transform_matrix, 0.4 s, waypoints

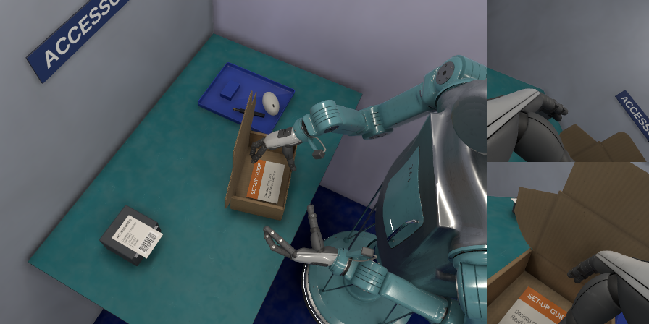R 456 -107 930, 2 21 -98, 100 -7 0, 96, tips 15 -12 123, 21 104 125, 4 106 125. L 399 96 1024, 60 -79 15, -80 -58 12, 96, tips 15 12 123, 21 -106 124, 4 -106 125. Base. Camera 478 452 1902, 6 -49 -87, -98 -17 3
right matrix: 0.064 0.998 0.016 0.456 0.976 -0.065 0.209 -0.107 0.209 0.002 -0.978 0.930; gripper: 0.096; thumb: 0.015 -0.012 0.123; index: 0.021 0.104 0.125; middle: 0.004 0.106 0.125
left matrix: 0.009 -0.802 0.597 0.399 0.192 -0.585 -0.788 0.096 0.981 0.122 0.149 1.024; gripper: 0.096; thumb: 0.015 0.012 0.123; index: 0.021 -0.106 0.124; middle: 0.004 -0.106 0.125
base: 0.000 0.000 0.000

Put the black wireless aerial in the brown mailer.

right matrix: -0.052 0.998 -0.028 0.453 0.973 0.056 0.222 -0.148 0.223 -0.016 -0.975 0.930; gripper: 0.078; thumb: 0.015 0.003 0.124; index: 0.021 0.092 0.125; middle: 0.004 0.093 0.125
left matrix: 0.009 -0.802 0.597 0.399 0.192 -0.585 -0.788 0.096 0.981 0.122 0.149 1.023
